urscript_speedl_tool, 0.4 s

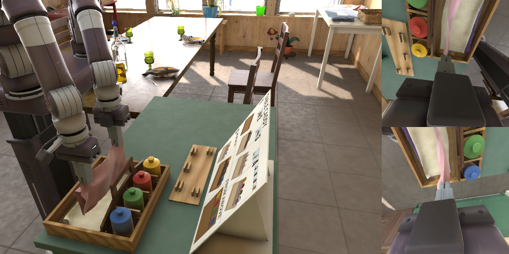R -287 504 580, 0 100 0, 97 0 -26, 2. L -243 503 750, 0 100 0, -97 0 25, 2. Base. Camera 1538, -1 52 85, 100 2 0

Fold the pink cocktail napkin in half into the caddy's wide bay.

speedl(in_tool([0.002, 0.001, 0.000, 0.00, 0.00, 0.00]), a=5) # right
rq_move(255) # right
speedl(in_tool([-0.001, 0.000, 0.000, 0.00, 0.00, 0.00]), a=5) # left
rq_move(255) # left
set_base([0.000, 0.000, 0.000])
